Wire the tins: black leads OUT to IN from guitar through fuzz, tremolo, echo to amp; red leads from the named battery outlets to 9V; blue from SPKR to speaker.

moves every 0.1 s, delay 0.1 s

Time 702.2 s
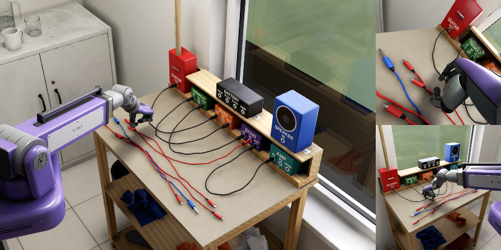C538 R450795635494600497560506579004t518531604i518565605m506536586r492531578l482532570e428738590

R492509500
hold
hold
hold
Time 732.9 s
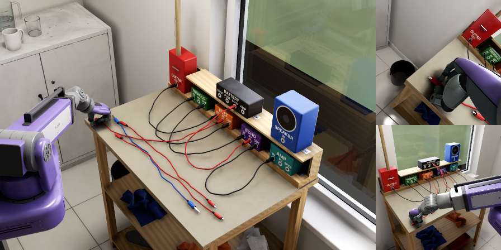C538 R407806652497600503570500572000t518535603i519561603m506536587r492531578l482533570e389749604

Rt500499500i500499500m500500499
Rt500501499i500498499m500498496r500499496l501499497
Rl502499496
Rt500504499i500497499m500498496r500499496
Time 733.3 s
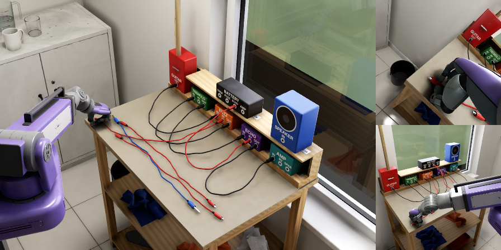C538 R407806652497600503570500572000t518535603i519559603m507536585r492531576l482532569e389749604

Rm500498496r500499496l502499496
hold
Rm500499496r500499496l501499496
Rm500499496r500499496l501500497
Rm500499496r500499496
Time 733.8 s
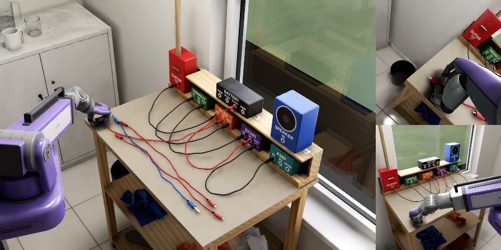C538 R407806652497600503570500572000t518537603i519559603m507533580r492529572l483531563e389749604

Rm500499496r500499496l500500498
hold
Rt501505498i501494498m500500497r500500497
R501499499t502512493i503487493m500501500r499501499l500501501
R501497499t503520486i505480486m500501500r499501499
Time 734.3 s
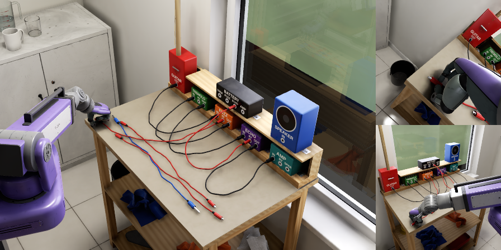C538 R407806652497600503570500572000t518537603i519559603m507532575r492528568l483530560e389749604

R500493499t503523483i505479483m500500498r500500498l501500500
R501489499t503525482i505479483m500500497r500500496l501500498
R504482496500502500500m500500497
R509476492500505500500t504525481m500500498
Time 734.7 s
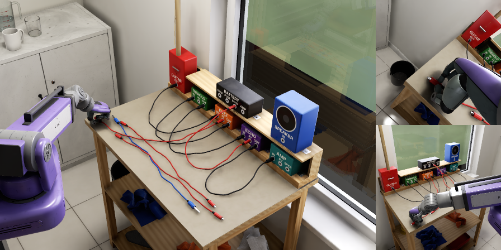C538 R407804652497600503570500572000t518537604i519556603m507533573r492529567l483531559e389747604

R520471489500510500500m500500498r500500497l500500499
R531469487499514500500
R538468487499518501500
R541468486499520501500
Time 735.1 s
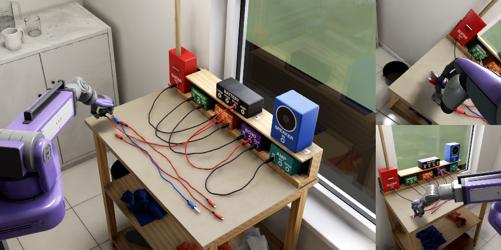C538 R414793649497600502578500562000t517538604i519556603m507533570r492529564l483531557e393738602

R542469485500520500500
R542469485500520500500
R543469485499521500500
R542471486499521500500
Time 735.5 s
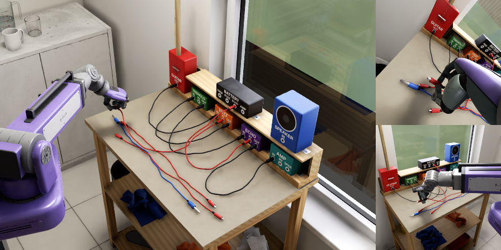C538 R431780643497600503592502539000t517538604i519556603m507533570r492529564l483531556e403728603

R543473485499521500500
R543476483500521500500
R544481479500521500500
R545486476499520500500
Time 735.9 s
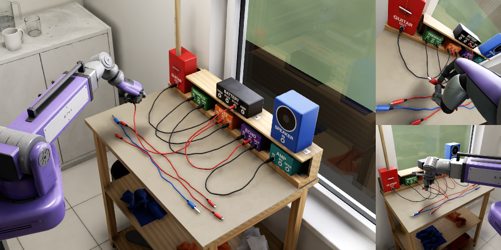C538 R448769637496600503599503510000t517538604i519556603m507533570r492529564l483531556e415719605

R545491475499520501500
R546495473500520501500
R546497472500521500500
R545496472500521500500
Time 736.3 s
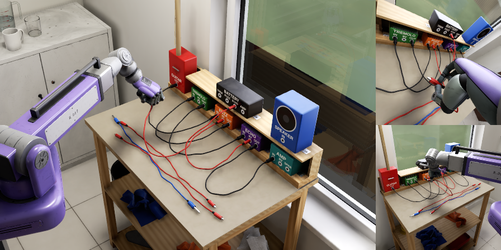C538 R467765627495600504598505481000t517538604i519556603m507533570r492529564l483531556e430715604

R545496473500520500500
R545496473500520500500t505525479
R546497476500520500500
R545497481500520500500
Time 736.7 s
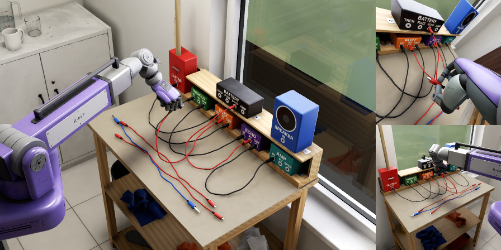C538 R486764616496600506589506454000t517538604i519556603m507533570r492529564l483531556e447714602

R545498492500520501500
R544498503500520501500
R541500515500519500500
R537502521500516500500
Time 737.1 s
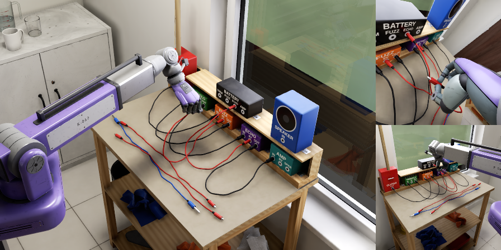C538 R504764613496600507572508431000t518538604i519556603m507533570r492529564l483531556e467713606

R529506519500511500500
R520507513500506499500
R509505506
hold
